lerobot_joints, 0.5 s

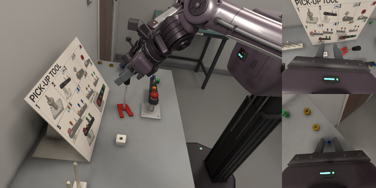R joints 98 48 -125 86 -55 -28 -9, 603 -400 24, 42 -40 -81, -69 -72 0, 33. L joints 115 41 -102 93 -62 -2 -56, 650 140 282, 57 -21 -80, -35 -94 0, 30. Torso joints 740. Base. Camera 684 591 584, -18 -77 -62, -98 11 14
{"right_j1.pos": 97.7, "right_j2.pos": 48.1, "right_j3.pos": -125.4, "right_j4.pos": 86.1, "right_j5.pos": -55.4, "right_j6.pos": -28.4, "right_j7.pos": -9.0, "right_grip.pos": 30, "left_j1.pos": 114.5, "left_j2.pos": 41.3, "left_j3.pos": -101.7, "left_j4.pos": 93.0, "left_j5.pos": -62.0, "left_j6.pos": -1.8, "left_j7.pos": -56.4, "left_grip.pos": 27, "t1.pos": 740.2, "forward.pos": 0.0, "left.pos": 0.0, "turn_left.pos": 0.0}

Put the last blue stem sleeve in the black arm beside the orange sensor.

{"right_j1.pos": 95.5, "right_j2.pos": 48.4, "right_j3.pos": -123.1, "right_j4.pos": 85.4, "right_j5.pos": -55.4, "right_j6.pos": -29.4, "right_j7.pos": -10.2, "right_grip.pos": 0, "left_j1.pos": 114.3, "left_j2.pos": 41.3, "left_j3.pos": -101.8, "left_j4.pos": 93.1, "left_j5.pos": -61.8, "left_j6.pos": -2.0, "left_j7.pos": -56.4, "left_grip.pos": 27, "t1.pos": 742.4, "forward.pos": -0.1, "left.pos": 0.1, "turn_left.pos": 0.0}
